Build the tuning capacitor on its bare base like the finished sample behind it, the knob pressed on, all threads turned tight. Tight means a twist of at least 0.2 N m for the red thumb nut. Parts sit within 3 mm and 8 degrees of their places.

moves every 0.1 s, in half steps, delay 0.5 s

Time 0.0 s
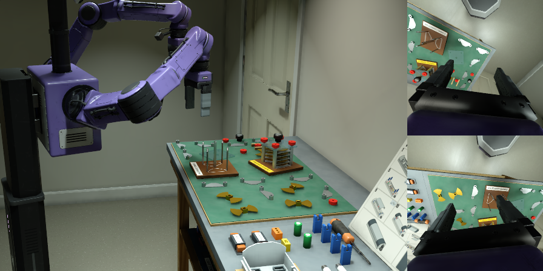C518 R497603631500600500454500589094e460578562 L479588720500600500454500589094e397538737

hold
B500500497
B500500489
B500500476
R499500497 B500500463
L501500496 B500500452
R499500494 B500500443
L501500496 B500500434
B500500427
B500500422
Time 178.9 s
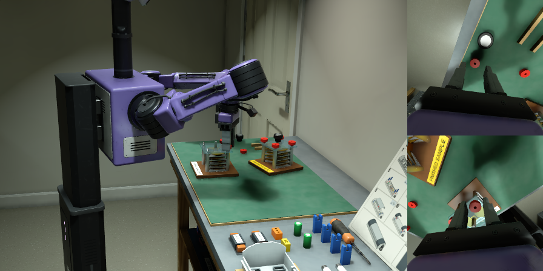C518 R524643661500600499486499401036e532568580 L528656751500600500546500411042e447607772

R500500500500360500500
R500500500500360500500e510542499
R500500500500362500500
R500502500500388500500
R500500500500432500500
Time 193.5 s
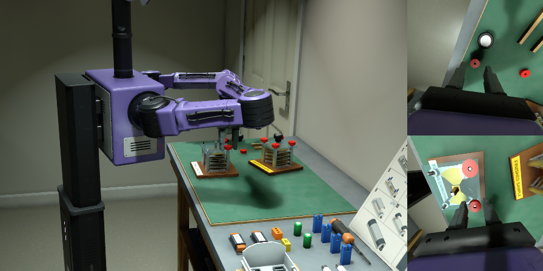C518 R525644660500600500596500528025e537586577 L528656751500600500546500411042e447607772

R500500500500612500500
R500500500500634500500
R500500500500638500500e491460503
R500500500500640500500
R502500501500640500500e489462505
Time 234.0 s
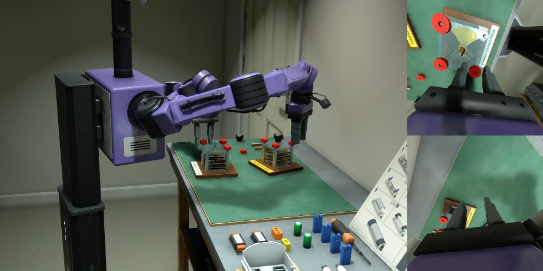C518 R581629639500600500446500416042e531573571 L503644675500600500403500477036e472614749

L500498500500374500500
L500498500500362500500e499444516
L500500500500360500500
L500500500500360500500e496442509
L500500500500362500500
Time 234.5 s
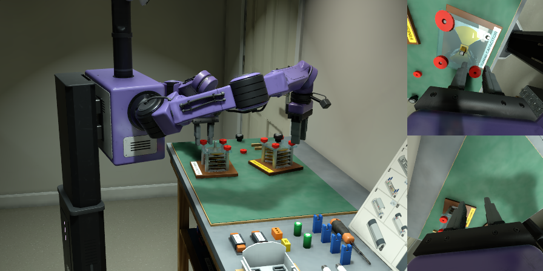C518 R581629639500600500446500416042e531573571 L503644675500600500411500454036e473611750

L500500500500362500500e495440504
L500500500500362500500
L500498500500360500500e493440500
L500498500500360500500
L499498502500360500500e491442496
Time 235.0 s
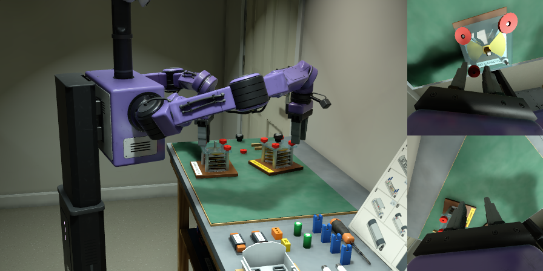C518 R581629639500600500446500416042e531573571 L503644675500600500495500400036e472598752

L499500502500362500500
L500500500500362500500e489444491
L500500500500362500500
L500498500500362500500e487440484
L500498500500362500500e486438481
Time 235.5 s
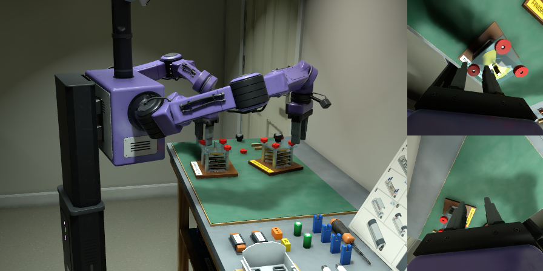C518 R581629639500600500446500416042e531573571 L503644675500600500585500447036e471584752

L498498499500360500500
L498500499500360500500e484440473
L500500500500360500500
L500500500500362500500e481444468
L500498500500362500500
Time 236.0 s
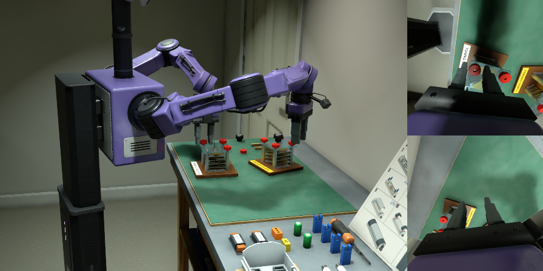C518 R581629639500600500446500416042e531573571 L503644675500600500588500547036e468570749

L500498500500362500500e477442458
L500500500500360500500
L500500500500360500500e474444449
L500500500500368500500
L500498500500408500500
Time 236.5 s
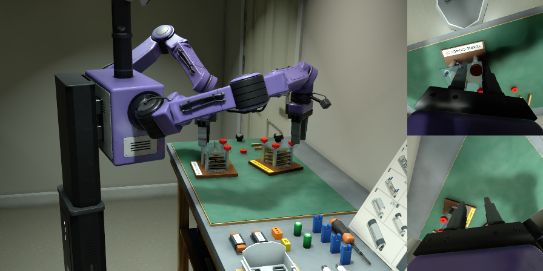C518 R581629639500600500446500416042e531573571 L503644675500600500502500600036e464557741

L500498500500454500477
hold
L499500502
hold
L503500499498508499500
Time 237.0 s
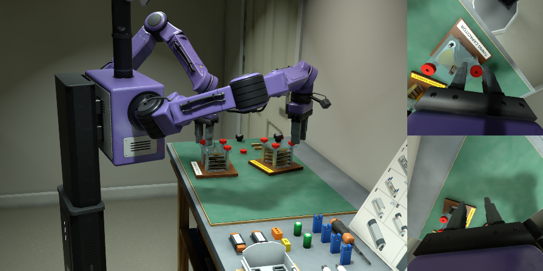C518 R581629639500600500446500416042e531573571 L503644675500600500417500556036e458545730

L503500499498546499500e511522527
L503500499498588499500
L503500499498620499500e527554557
L503500499498630499500
L503500499498634499500e527562554
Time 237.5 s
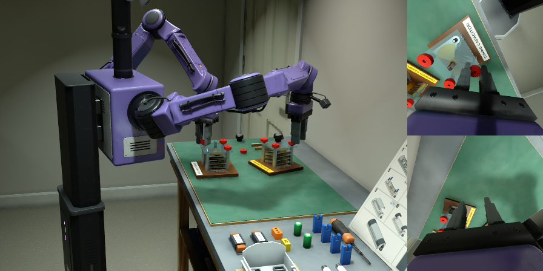C518 R581629639500600500446500416042e531573571 L503644675499600500414499552023e458544729

L504500498498634499500e525564548
L504500498498634499500
L504500498498634499500e522566539
L504500498498634499500
L503500495498634499500e519568532
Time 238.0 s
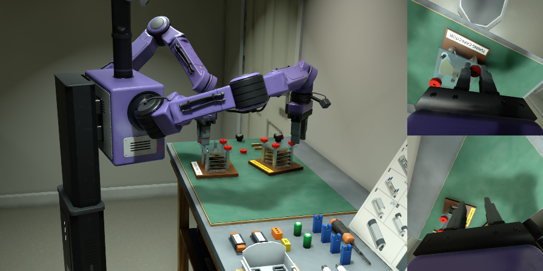C518 R581629639500600500446500416042e531573571 L503644675500600501477499597023e462553739

L503500495499632502500
L503500495499632502500e517568526
L504500498499634502500
L504500498498630499500e511564519
L504500498498612499500
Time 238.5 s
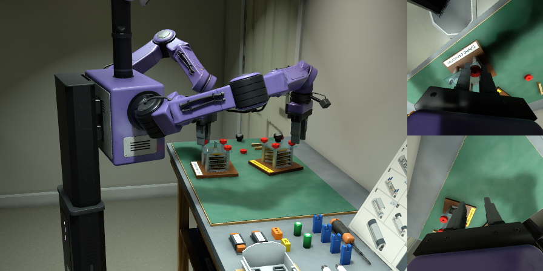C518 R581629639500600500446500416042e531573571 L503644675500600501569499572023e467566747

L504500498498592499500e508548510
L504502498498578499500
L501504498498574499500
L501506498500572500500e506540506
L501508498499572502500
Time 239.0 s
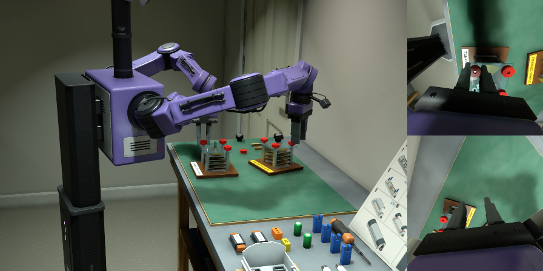C518 R581629639500600500446500416042e531573571 L503644675500600501599500485023e470579751

L501508498499572502500
L501508498500572500500e504540505
L501508498500572500500e504542505
L500508500500570500500
L500508500500550500500
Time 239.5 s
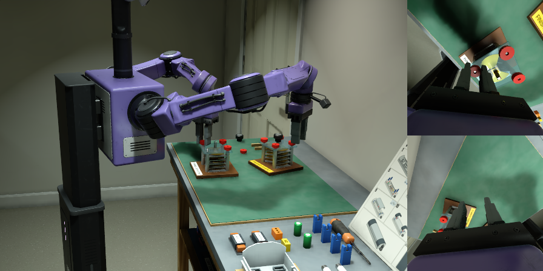C518 R581629639500600500446500416042e531573571 L503644675500600500577500436023e471586752

L500508500500528500500
hold
hold
hold
L500504500
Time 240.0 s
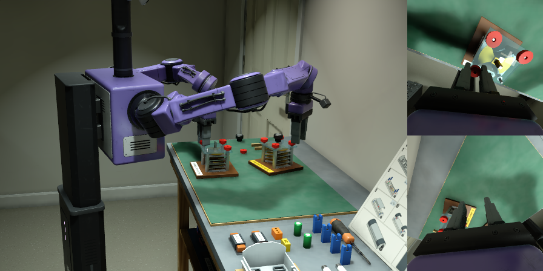C518 R581629639500600500446500416042e531572571 L503644675500600500538500408023e472592752

L500500500
hold
L500500500500506500513
hold
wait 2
L500496500
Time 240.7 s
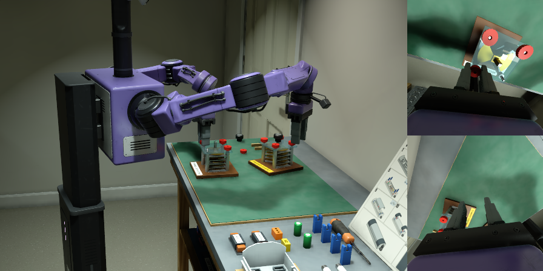C518 R581629639500600500446500416042e531572571 L503644675500600500535500406023e472593752

L500478500
L501456503
L506440516500498500500e488466507
L510438536
L520448567
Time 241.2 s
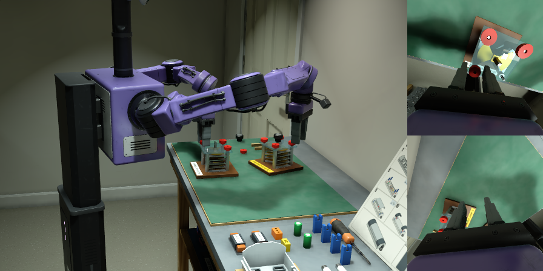C518 R581629639500600500446500416042e531572571 L503644675500600500533500406036e472593752

R499496504 L529460597500496500500
R492488519 L537474618e446508555
R483480537 L540482628500494500516
R467484567 L539490632500494500500
R454498594 L541492633500494500500
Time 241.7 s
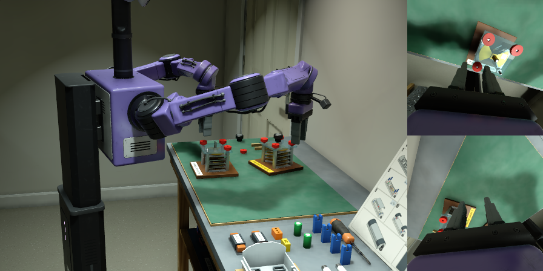C518 R581629639500600500446500416042e531573571 L505633680500600500534500406036e468587755

R444512616e514486577 L540494635500494500500e453518534
R440522626e514492587 L543494634500494500500e461518527
R438528629e513498593 L543496634502494501500e468518522
R438532629502500501500e508500599 L542494631503494499500e476512515
R436532628e502502605 L540494630503494499500e483512511
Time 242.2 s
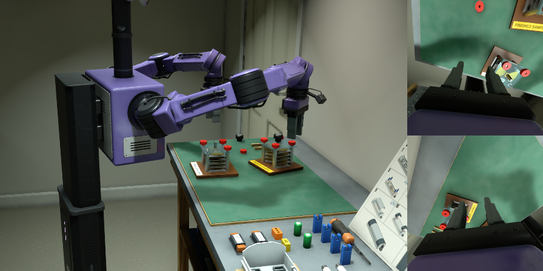C518 R576626649500600500446500416042e532569577 L514629707500600500537499407052e456589767

R436534628e497508609 L541494633501494498500e491510506
R438534629e491514611 L541496633500494500500e499510502
R438538629e484520614 L542498631500494500500e508510496
R440548626e478530615 L539500622e516510491
R442556620e473538612 L535504610503496499500
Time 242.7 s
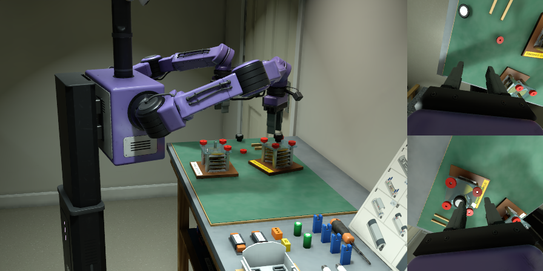C518 R563632676500600499446499416042e534568598 L523627736500600500542500409052e449592771

R449568605e471548601 L529508587
R459576586e473552583 L521512562
R474574557e481548557 L513510531
R487562530 L507504512
R495538511
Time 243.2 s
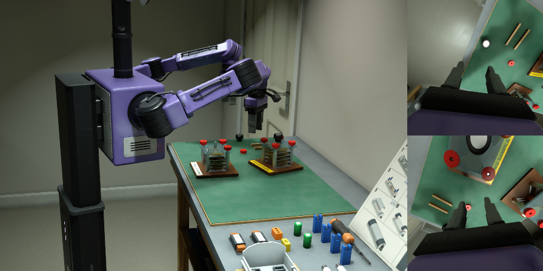C518 R549641704500600499446499416042e531573624 L531627764500600499545499411052e451594771

R499518502
hold
hold
hold
R503524499
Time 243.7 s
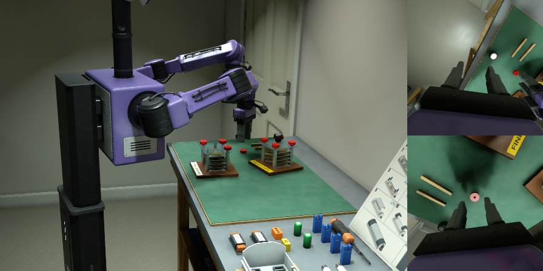C518 R543656717500600499446499416042e527582637 L534629773500600500546500411052e453595769

R503546499
R501560498
R500554500
R500534500
hold
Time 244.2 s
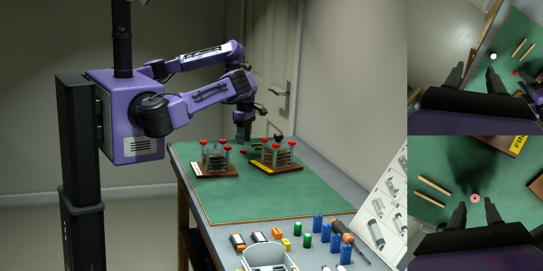C518 R543657717500600500446500416042e527583637 L534629773500600500546500411052e453595769

hold
R498500499500500500471
R500500500
R500500500
hold
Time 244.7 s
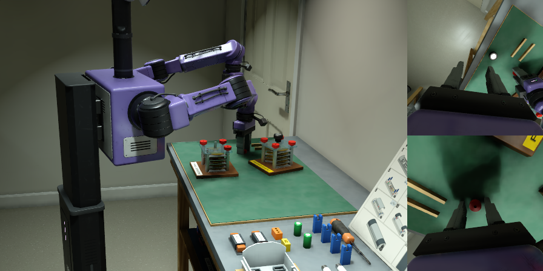C518 R544667717500600500446500416042e527588638 L534629773500600500546500411052e453595769

R500496500
R500478500
R499452497500496500500
R496420492500476500500e506464480
R489400481500450500500e512454465
R477398463500424500500e521454444
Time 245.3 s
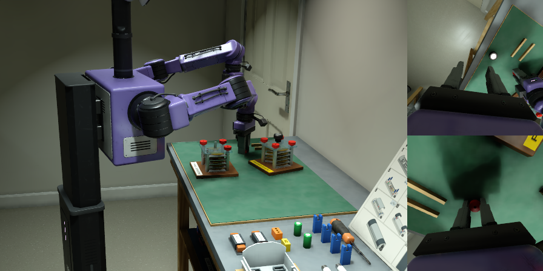C518 R544667717500600500446500416025e527588638 L534629772500600500546500411052e453595769

R467410445500410500500e526458428
R457430431500402500500e529468421
R453446426499398502500e528480418
R453460423497398501500e526492421
R453470423497398501500 L500500500
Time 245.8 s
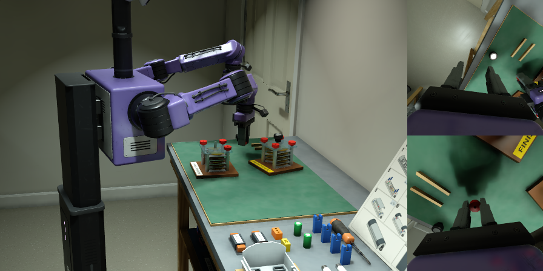C518 R542653715500600500462500407025e529580633 L534629773500600500546500411052e453595769

R453478423497398501500
R453482423499398502500
R451486422499398502500e518522430
R451488422499398502500e516526433
R450488421497398501500e513528434
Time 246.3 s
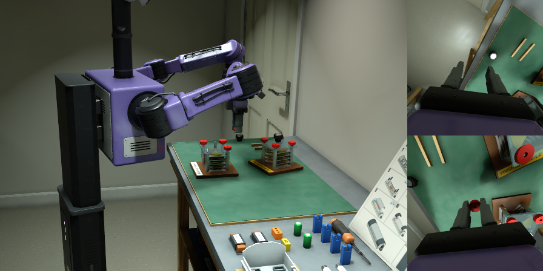C518 R533639700500600501534500406025e535575615 L534629772500600500546500411052e453595769

R448488420497398501500e509526436
R446492416497398501500e506526434
R445494413499400502500e502530432
R445502410499404502500e499534432
R447510414499414502500
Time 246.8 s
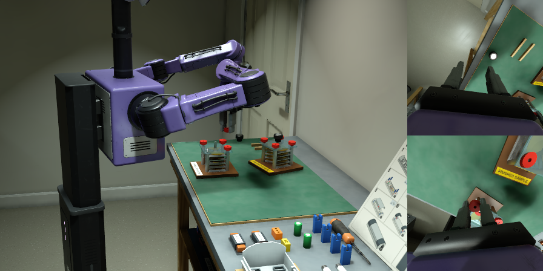C518 R523635684500600501590500457025e538579599 L534629772500600500546500411052e453595769

R457522431497430501500
R469528453497448501500
R483524474497470501500
hold
hold
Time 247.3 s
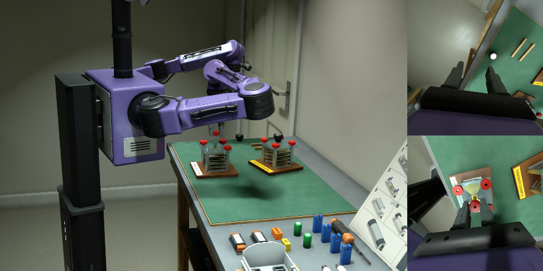C518 R511634665500600501596499530025e539586584 L534629772500600500546500411052e453595769

hold
R500506500
R500512500
R500520500
R500524500
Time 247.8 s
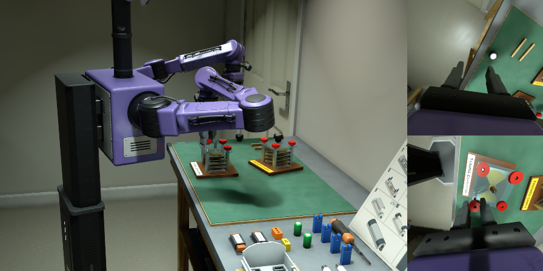C518 R506638657500600500583500556025e538589580 L534629772500600500546500411052e453595769

R500524500
R500522500
R500514500
hold
hold
hold
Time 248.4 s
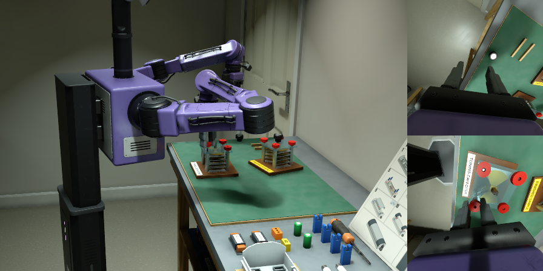C518 R506641657500600500583500556025e539592580 L534629772500600500546500411052e453595769

R500504500500548500500e499492497
R500504500500596500500
R500504500500632500500e495464497
R500504500500640500500
R500504500500642500500
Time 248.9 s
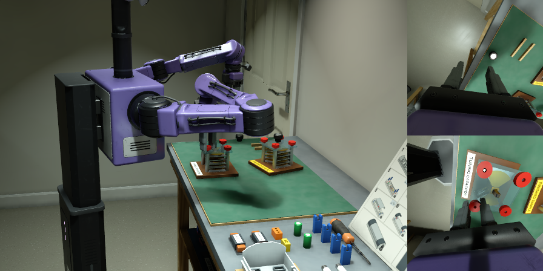C518 R506643657500600500583500556025e539593580 L534629772500600500546500411052e453595769

R500504500500644500500e491456499
R500504500500644500500
R500504500500644500500e490460501
R500504500500644500500
R500502500500644500500e484456502
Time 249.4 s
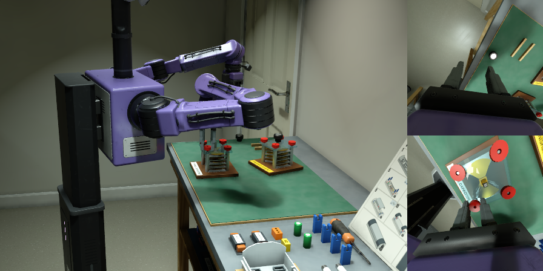C518 R506643657500600500597500474025e537585579 L534629772500600500546500411052e453595769

R500502500500644500500
R500502500500642500500e483456503
R500502500500642500500
R500502500500642500500e479452506
R500502500500644500500
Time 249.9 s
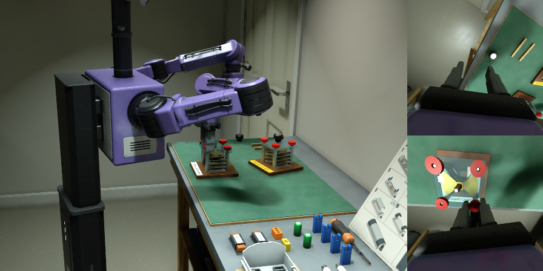C518 R506643657500600500522500403025e535575579 L534629772500600500546500411052e453595769

R500502500500642500500e473450508
R500502500500642500500
R500502500500642500500e469448513
R500502500500642500500
R500502500500642500500e459444518
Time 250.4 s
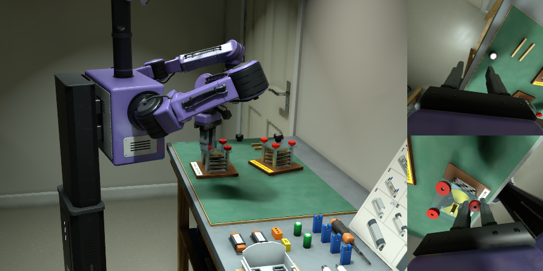C518 R506643657500600500425500434025e530564580 L534629772500600500546500411052e453595769

R500502500500642500500
R500502500500642500500e448444523
R500502500500642500500
R500502500500642500500e441444530
R500502500500642500500
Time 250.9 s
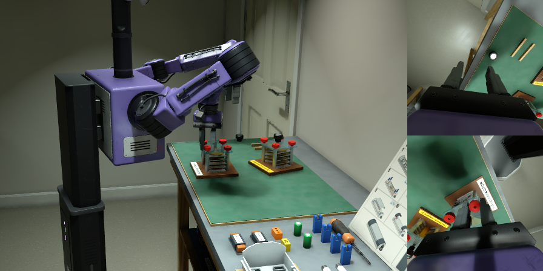C518 R506643657500600500406500535025e523552583 L534629772500600500546500411052e453595769

R500502500500634500500e436452534
R500502500500594500500
R500502500500548500500
hold
hold
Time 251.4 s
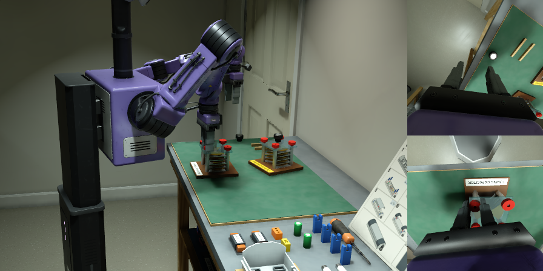C518 R506643657500600500486500599025e510539589 L534629772500600500546500411052e453595769

hold
R500502500500498500511
hold
hold
hold
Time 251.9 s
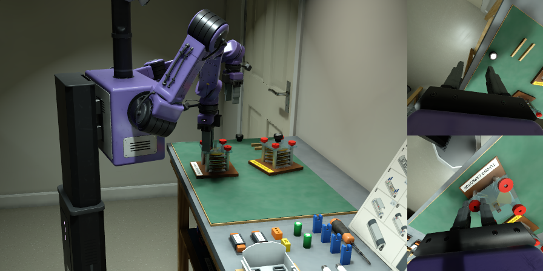C518 R506643657500600500528500596025e504535592 L534629772500600500546500411052e453595769

R500500500500474500500
R500500500500428500500
R500500500500386500500e562544469
R500500500500364500500
R501500498500358500500e571562466
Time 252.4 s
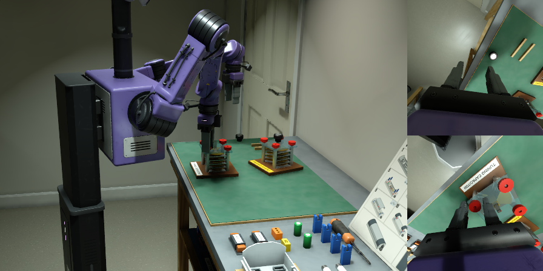C518 R507644657500600500528500596036e504535592 L534629772500600500546500411052e453595769

R500500500500358500500
R500500500500358500500e557562473
R500500500500358500500
R500500500500358500500e545562479
R500500500500358500500
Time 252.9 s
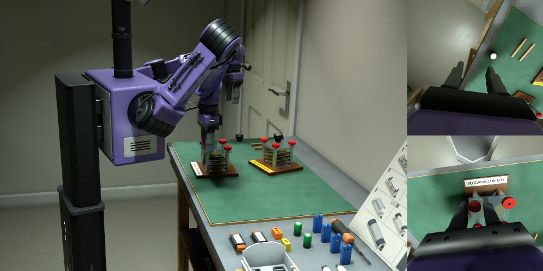C518 R507644657500600500453500588036e515544587 L534629772500600500546500411052e453595769

R500500500500358500500e538558487
R500500500500358500500
R500500500500358500500e530556491
R500500500500358500500
R500500500500356500500e523554494
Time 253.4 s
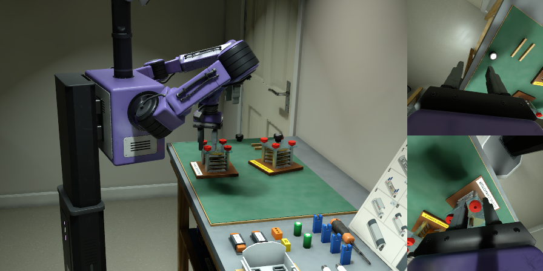C518 R506644657500600500400500500036e526557582 L534629772500600500546500411052e453595769

R500500500500356500500
R500500500500358500500e521550494
R500500500500358500500
R500500500500358500500e517550499
R500500500500358500500
